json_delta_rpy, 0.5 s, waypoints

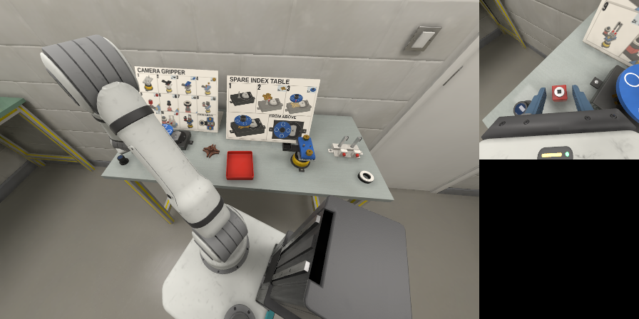R 655 -163 43, 61 -29 -74, -41 -91 1, 52. Base. Head -62 52. Camera -41 84 632, 29 -54 -79, -88 -47 0

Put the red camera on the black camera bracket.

{"arm": {"position": {"x": 4.9, "y": -1.5, "z": -15.7}}, "base": {"forward": 0.1, "left": 0.0, "turn_left": 0.0}}
